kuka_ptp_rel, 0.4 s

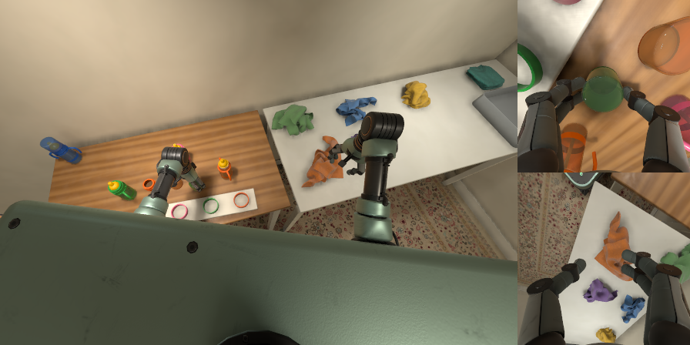R joints 9 3 106 4 -112 -49, 468 -245 248, 7 2 -100, 64 77 6, 51, tips 0 -35 145, 12 33 146, -12 34 146. L joints 2 13 74 13 -77 -129, 415 335 39, 0 0 -100, 58 81 0, 51, tips 0 34 146, 12 -34 146, -12 -34 147. Torso joints 930. Base. Camera 113 8 874, 42 5 -91, 12 -99 0

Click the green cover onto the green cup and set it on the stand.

R: GRIP(51.7)
L: PTP_REL {A1 -0.29, A2 0.10, A3 1.11, A4 0.06, A5 -0.80, A6 0.23}
L: GRIP(32.8)
L: SET_thumb({thumb_x 0.0, thumb_y -9.9, thumb_z -2.2})
L: SET_index({index_x 0.0, index_y 7.3, index_z -2.0})
L: SET_middle({middle_x 0.0, middle_y 8.2, middle_z -1.7})
